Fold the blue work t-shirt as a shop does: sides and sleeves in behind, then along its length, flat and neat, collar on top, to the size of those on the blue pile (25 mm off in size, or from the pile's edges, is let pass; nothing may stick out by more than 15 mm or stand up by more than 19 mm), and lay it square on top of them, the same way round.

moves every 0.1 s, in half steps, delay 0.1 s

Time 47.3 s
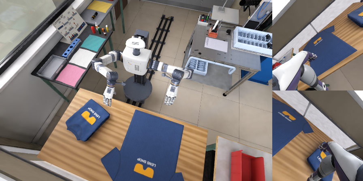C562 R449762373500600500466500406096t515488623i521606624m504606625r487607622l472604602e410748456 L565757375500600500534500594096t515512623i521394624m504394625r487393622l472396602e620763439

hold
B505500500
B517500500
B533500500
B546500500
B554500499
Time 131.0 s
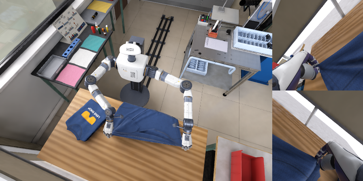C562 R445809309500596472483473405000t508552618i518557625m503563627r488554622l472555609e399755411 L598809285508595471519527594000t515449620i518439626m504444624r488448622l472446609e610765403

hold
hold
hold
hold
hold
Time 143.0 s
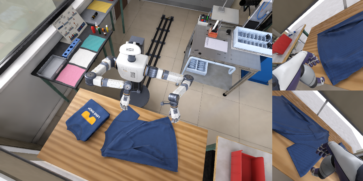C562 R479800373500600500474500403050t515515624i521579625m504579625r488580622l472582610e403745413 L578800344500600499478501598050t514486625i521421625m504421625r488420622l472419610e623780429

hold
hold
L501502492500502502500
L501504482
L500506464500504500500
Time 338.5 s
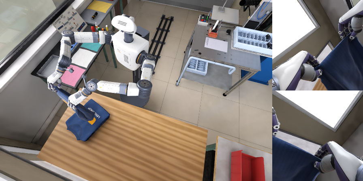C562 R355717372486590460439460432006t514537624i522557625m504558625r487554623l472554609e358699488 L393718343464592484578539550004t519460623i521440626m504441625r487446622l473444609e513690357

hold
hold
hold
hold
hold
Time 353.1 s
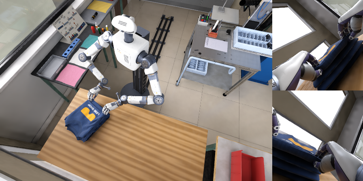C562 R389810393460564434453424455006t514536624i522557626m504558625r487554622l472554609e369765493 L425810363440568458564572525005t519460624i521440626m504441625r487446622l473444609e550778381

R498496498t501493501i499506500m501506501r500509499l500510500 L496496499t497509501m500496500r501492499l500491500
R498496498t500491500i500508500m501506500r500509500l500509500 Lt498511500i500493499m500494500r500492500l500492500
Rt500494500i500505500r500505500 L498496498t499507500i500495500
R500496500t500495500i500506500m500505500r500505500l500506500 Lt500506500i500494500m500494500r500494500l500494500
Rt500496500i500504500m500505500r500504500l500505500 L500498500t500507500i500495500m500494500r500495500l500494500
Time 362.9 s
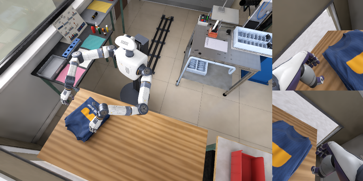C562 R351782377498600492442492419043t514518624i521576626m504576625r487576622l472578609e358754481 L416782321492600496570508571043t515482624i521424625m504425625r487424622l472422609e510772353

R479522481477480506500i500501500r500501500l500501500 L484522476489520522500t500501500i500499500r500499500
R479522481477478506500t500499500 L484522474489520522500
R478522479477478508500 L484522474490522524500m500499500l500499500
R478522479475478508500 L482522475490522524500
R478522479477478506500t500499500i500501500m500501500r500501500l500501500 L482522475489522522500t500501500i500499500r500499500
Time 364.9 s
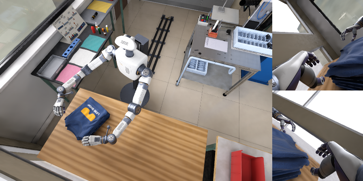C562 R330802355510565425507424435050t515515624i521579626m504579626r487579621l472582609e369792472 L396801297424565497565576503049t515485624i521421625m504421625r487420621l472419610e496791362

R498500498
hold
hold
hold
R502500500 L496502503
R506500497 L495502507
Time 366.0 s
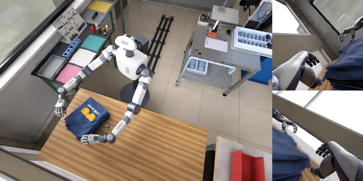C562 R333802353510565424509424436050t515515624i521579626m504579626r487579621l472582609e370793471 L394802300424565497565576502049t515485624i521421625m504421625r487420621l472419610e495792364

R525502490 L484500525
R519500491 L487500520
R515502492e499502504 L488502514
R509506494 L491506509
R506510497 L493510505
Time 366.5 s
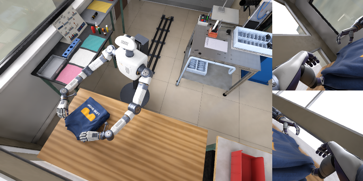C562 R339802351510565424509424436050t515515624i521579626m504579626r487579621l472582609e370795472 L390802306424564497564576502049t515485624i521421625m504421625r487420621l472419610e496797365

R506512497 L495512505
R505514495 L497514505
R505512495 L497512505
R505506495 L495506505
R507502495 L491502506
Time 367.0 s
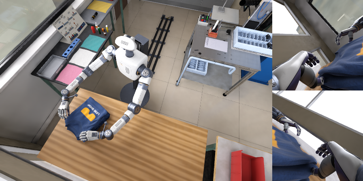C562 R340805350510565424509424436050t515515624i521579626m504579626r487579621l472582609e371796471 L389805307424564497564577502049t515485624i521421625m504421625r487420621l472419610e495798366

R509500493 L491502507e500496500
R511500490 L491502507e500498500
R511500490 L491500507e498500500
R509502491 L489502510
R509500493 L487500510
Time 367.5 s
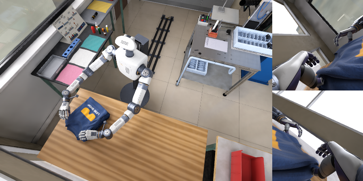C562 R342805348510565424509424436050t515515624i521579626m504579626r487579621l472582609e372797470 L386805309424564497564577502049t515485624i521421625m504421625r487420621l472419610e494798367

R509500493 L489500508
R509502493 L491500507
R507502493 L495500505t500501500
L496500503
Lt500501501
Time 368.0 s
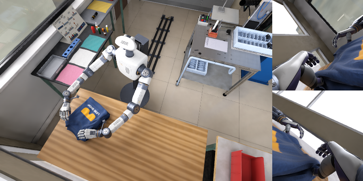C562 R344805346510565424509424436050t515515624i521579626m504579626r487579621l472582609e373797469 L384805311424564497564576502049t515485624i521421625m504421625r487420621l472419610e493799367

R502500500t501499500 L498500500
hold
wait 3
L498500500t499500500
R502500498 L496500503
R505500495 L495500505
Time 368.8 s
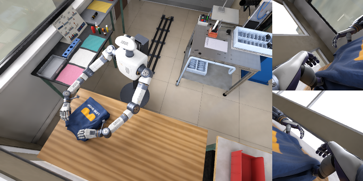C562 R345805346510565424509424436050t515514624i521579626m504579626r487579621l472582609e373797469 L384805311424564497564576502050t515486625i521421625m504421625r487420621l472419610e493798367

R507500493 L493502505t500500499
R509500493 L491502507
R507500493t501500500 L491500507
R507500493 L493500507t501500500
R503498495 L494500503
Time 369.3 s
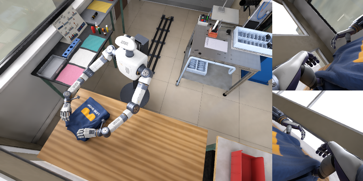C562 R346805345510565424509424436050t515514624i521579626m504579626r487579621l472582609e373797468 L382805313424564497564576502050t514486624i521421625m504421625r487420621l472419610e492799368

R502494498 L498494500
R500488500 L500488500
R498482502 L502482500
R496478503t500501500 L502480498
R496484503 L504482497
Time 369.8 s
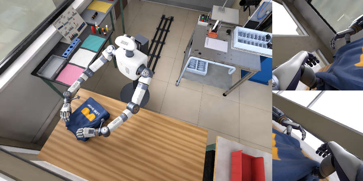C562 R347803344510565424509424436050t516514624i521579626m504579626r487579621l472582609e373796468 L381803313424564497564576502050t515486624i521421625m504421625r487420621l472419610e492798368

R497490505t499500500 L506490497
R493496507 L509496493
R487496510 L512498488
R482498513 L518498483
R478498516 L521498480
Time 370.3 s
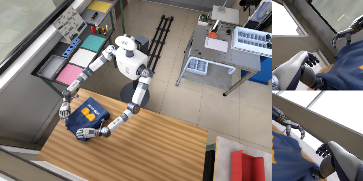C562 R345800345510565424509424436050t515514624i521579626m504579626r487579621l472582609e371795469 L383800312424564497564576502050t515486624i521421625m504421625r487420621l472419610e493797366

R477498518 L525498478
R475500518 L525498476
R475500518 L525500476
R474500516e491490507 L523500476
R472500517 L522502474
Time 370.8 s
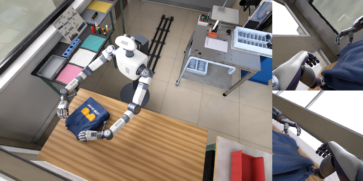C562 R339800350510565424509424436050t515514624i521579626m504579626r487579621l472582609e370795471 L389800306423564497564577502050t515486624i521421625m504421625r487420621l472419610e495796365

R472502515 L520502473
R474506512 L520504473
R476506512 L518506475
R478506512 L515506477
R481506509 L511504482
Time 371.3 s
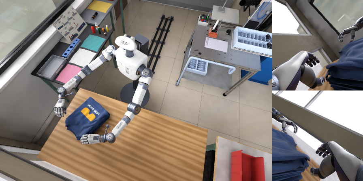C562 R333801354510565424509424436050t515514624i521579626m504579626r487579621l472582609e369792471 L394801299423564497564577502050t515486624i521421625m504421625r487420621l472419610e495792363

R486504504 L506502489
R492502501 L505502493
hold
hold
hold
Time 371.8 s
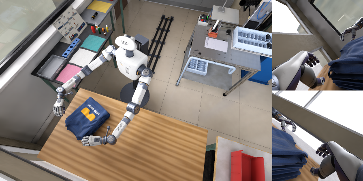C562 R329802355510565424509424436050t515514624i521579626m504579626r487579621l472582609e369791470 L396801297423564497564577502050t515486624i521421625m504421625r487420621l472419610e493788362

R501498504502502500500 L502498500502498498500
R505496505506506499500 L505496503503496495500
R509490509510510498500 L508490511505492491500
R514484512514512496500 L511486517506488487500e560530493
R519480517519516495500 L516480522507482483500
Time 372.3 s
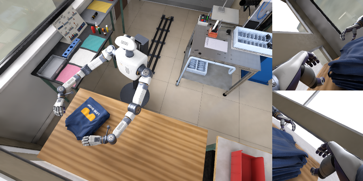C562 R330801356508567427506426433050t515514624i521579626m504579626r487579621l472582609e367792474 L397801297426567496567574505050t515486624i521421625m504421625r487420621l472419610e497792362

R524476521523520492500 L519478527509480480500
R526474522523522492500 L517474532511478478500
R526476522523522492500e463406548 L517476532513478478500
R526478522525522492500 L519476531513478478500
R526478522525524492500 L519476529513478478500
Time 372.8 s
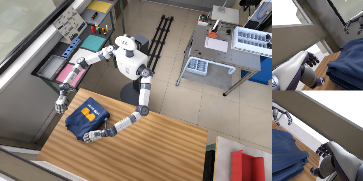C562 R336796361500580440490440420050t515514624i521579626m504579626r487579621l472582609e358778488 L402796304440580490577560523050t515486624i521421625m504421625r487420621l472419610e514791357

R526478522527524490500 L519476529512476476500
R524476523527524490500 L519474527512476476500
R522476523525524492500 L519476527512476476500
R522476521525524494500 L518476525513476478500
R523476519525524492500e504456487 L518476525512476476500
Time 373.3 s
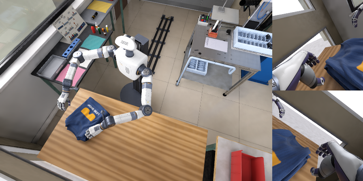C562 R342791368496591459469460414050t515514624i521579626m504579626r487579621l472582609e355762491 L407790311460591489580540545050t515486624i521421625m504421625r487420621l472419610e520782354

R525476518527522492500 L519476527512478476500
R524476521527522494500 L517476528512478476500
R524476523525522494500 L517478528512478476500
R524476521525524494500 L517476528512476476500
R522478521525522492500 L518478525510478476500
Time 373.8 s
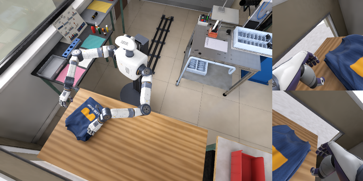C562 R348785374496598481449482416050t515514624i521579626m504579626r487579621l472582609e357752486 L413785318482598493575519564050t515486624i521421625m504421625r487420621l472419610e515774353

R521482517523518492500 L516482522509482480500
R514486514517516495500 L513486518507484483500
R509490509512512498500 L508490513506490487500
R505494505508506499500 L503494508505494493500
hold
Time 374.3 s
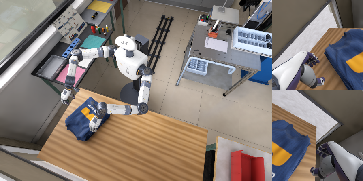C562 R352780379499600499436498423050t515514624i521579626m504579626r487579621l472582609e360746480 L417780324498600499565502576050t515486624i521421625m504421625r487420621l472419610e509767353

R502500500502500500500 L500500500
L500498500500500498500
R500500500
hold
L500502498500500502500
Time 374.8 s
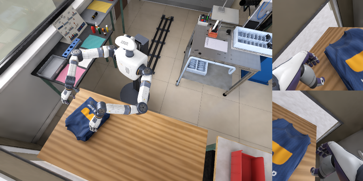C562 R353780379500600501435500424050t515514624i521579626m504579626r487579621l472582609e360745480 L418780324500600500564500577050t515486624i521421625m504421625r487420621l472419610e508766353

L497504496499502504500
L496506490497506507500l500499500
L494510485495510509500
L490514477494512513500i500499500m500499500r500499500
L487518470491516518500e526520498
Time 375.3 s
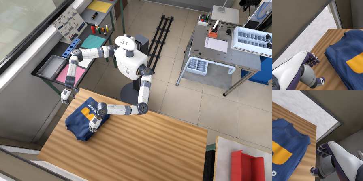C562 R353780379500600501435500424050t515514624i521579626m504579626r487579621l472582609e360745480 L417781322496600498567504574050t515486624i521421625m504421625r487420621l472418610e510768353

L484522466489520522500t500501500l501499500
L482524462488524526500
L478528465487526530500i500499500m500499500r500499500
L478526465487526530500t500501500
L477528469487526530500t500501500i500499500r500499500l500499500
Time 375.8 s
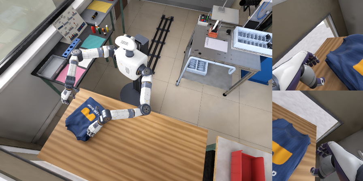C562 R353780379500600501435500424050t515514624i521579626m504579626r487579621l472582609e360745480 L411786314476597492577524559052t515486624i521420625m504420625r487419621l473417610e516776353

L478524473487526530500
L478526477487528530500t500501500i500499500m500499500r500499500
L478524479487528530500
L477524481487526530500t500501500i500499500m500499500r500499500l500499500
L477522485487526530500t500501500
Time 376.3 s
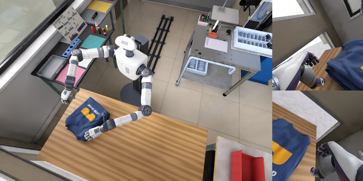C562 R353780379500600501435500424050t515514624i521579626m504579626r487579621l472582609e360745480 L405792307449586490578550536054t515488624i521419625m504418625r487418621l473416610e519786355

L478522487485526531500t500502500i500499500m500499500r500499500
L478520491485526531500t500501500
L477520496484526529500t500501500i500499500m500499500r500499500l500499500
L478518499484528529500
L477518506488522524500
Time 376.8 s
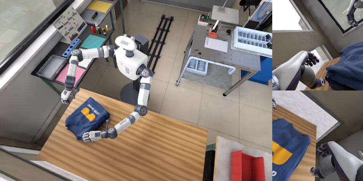C562 R353780379500600501435500424050t515514624i521579626m504579626r487579621l472582609e360745480 L398797304427568495567573512057t515489624i521418625m504417625r487417621l473415610e508797361

L478514512492514515500
L476512516
L475510518498502502500
L471510521
L471508519
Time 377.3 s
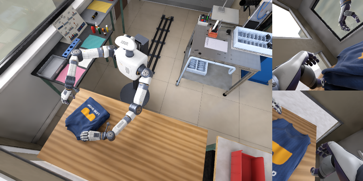C562 R353780379500600501435500424050t515514624i521579626m504579626r487579621l472582609e360745480 L392800307419559500559581500057t515489624i521417625m504417625r487417621l472414610e498798365

L470506515
L471504511
L471502509
L475502506
L479502505
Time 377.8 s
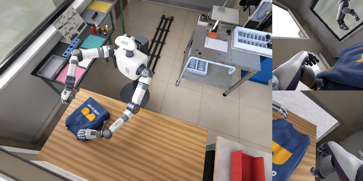C562 R353780379500600501435500424050t515514624i521579626m504579626r487579621l472582609e360745480 L385802311419558500558581500057t515489624i521417625m504417625r487417621l472414610e492797367

L485500504
L488500504
L492500501
hold
L498500500
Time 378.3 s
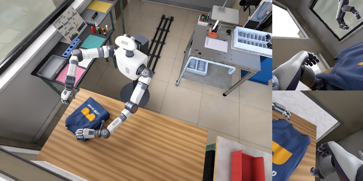C562 R353780379500600501435500424050t515514624i521579626m504579626r487579621l472582609e360745480 L381802312419559500559581500057t515489624i521417625m504417625r487417621l472414610e488796368

hold
hold
L498494500
L498488500l500501500
L498482502
L498484502t500498500i500501500r500505500l500505500
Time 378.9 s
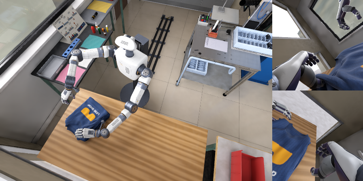C562 R353780379500600501435500424050t515514624i521579626m504579626r487579621l472582609e360745480 L380800312419559500559581500057t515490624i521417625m504417625r487417621l473415610e488795368

L500486502t501494500i500503500m500501500r500506500l500506500
L502488502t500495500i500505500m500505500r500504500l500502500
L504494501t500497500i500502500m500502500r500503500l500503500
L504502501t500493500i500504500m500503500r500503500l500503500
L504506501t500499500i500501500m500501500r500504500l500505500
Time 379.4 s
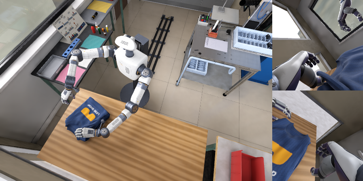C562 R353780379500600501435500424050t515514624i521579626m504579626r487579621l472582609e360745480 L380798313419559500559581500049t515485624i521421625m504420625r487423621l472420610e489795367

L504506499t500496500i500503500m500502500r500503500
L504506499t500497500i500504500m500505500r500502500
L504506499t500496500i500504500r500504500l500503500
L504506501t500496500i500504500m500505500
L504504499t500496500i500504500m500505500r500505500l500504500
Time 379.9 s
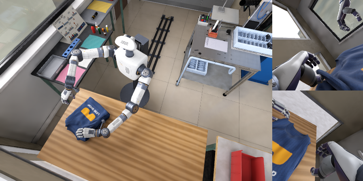C562 R353780379500600501435500424050t515514624i521579626m504579626r487579621l472582609e360745480 L381799313419559500559581500038t515479624i521426625m504425625r487428621l472426610e490796368

L504506499i500504500m500505500l500504500
Lt500496500i500504500m500505500r500505500l500504500
L504506501t500496500i500504500m500505500l500504500
L504504501t500496500i500504500m500505500r500505500l500505500
L504506499t500496500i500504500m500505500
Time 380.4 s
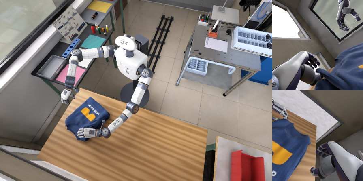C562 R353780379500600501435500424050t515514624i521579626m504579626r487579621l472582609e360745480 L382800313419559500559581500026t515473624i521433625m504433625r487435621l472432610e491797368

L504504499t500496500i500504500m500505500r500505500l500505500
L504506499t500496500i500504500m500505500
L504506499t500496500i500504500m500505500r500505500l500505500
L504506499t500496500i500504500m500504500
L504506499t499496500i500504500m500505500r500505500l500507499
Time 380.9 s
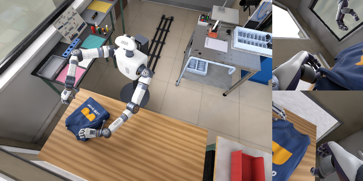C562 R353780379500600501435500424050t515514624i521579626m504579626r487579621l472582609e360745480 L383802313419559500559581500013t516468624i521439625m504441625r487441622l472439610e492798368

L504504501t499496500i500504500m500505500r500505500l500507499
L502504502t500495500i500505500m500506500r500505500l501506500
L502504500t500495500i500505500m500506500r500505500l501505500
Lt500494500i500505500m500506500r500505500l501505500
L500500500t500493500i500506500m500507499r500505500l500504500
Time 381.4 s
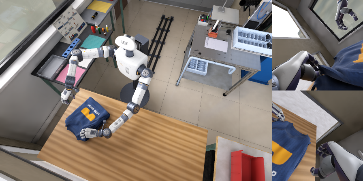C562 R353780379500600501435500424050t515514624i521579626m504579626r487579621l472582609e360745480 L384803313419559500559581500003t515464625i521445626m504447627r487449622l472448609e493799368

Lt500496499i500507499
Li500508498
Lt501488497i499506498m501506497
Lt501482495i499506497m501507496
Lt502479494i499507497
